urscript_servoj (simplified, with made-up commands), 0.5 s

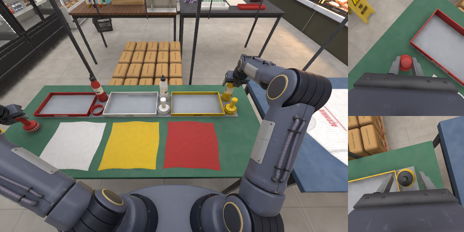R joints 0 43 -14 65 -12 41 3, 692 -331 118, 47 -7 -88, -14 -99 0, 72. L joints 55 41 0 49 2 44 -26, 469 765 89, 43 30 -85, 57 -82 0, 31. Torso joints 441. Base. Head 0 52. Camera 49 2 648, 61 0 -79, 0 -100 0
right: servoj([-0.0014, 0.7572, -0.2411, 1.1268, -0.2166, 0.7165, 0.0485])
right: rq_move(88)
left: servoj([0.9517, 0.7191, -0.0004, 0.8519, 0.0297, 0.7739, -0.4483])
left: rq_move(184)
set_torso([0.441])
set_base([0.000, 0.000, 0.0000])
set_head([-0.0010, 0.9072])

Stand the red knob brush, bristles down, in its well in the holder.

right: servoj([-0.0960, 0.5408, -0.2689, 1.2457, -0.2548, 0.8441, 0.0755])
left: servoj([0.7991, 0.5524, -0.0345, 1.0479, -0.0356, 0.7588, -0.3580])
left: rq_move(198)
set_base([0.000, 0.000, -0.0001])
set_head([-0.0034, 0.9072])
